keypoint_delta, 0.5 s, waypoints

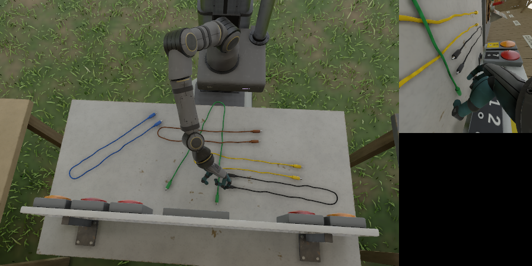R 21 1088 177, -16 79 -59, 97 0 -26, 37, tips 13 5 95, 13 74 95, 6 37 62. Base. Camera 1120, -3 94 34, 100 4 0

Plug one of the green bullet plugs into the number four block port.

R511477487505514530457510522t501515496i501485497m500500500 B500500500
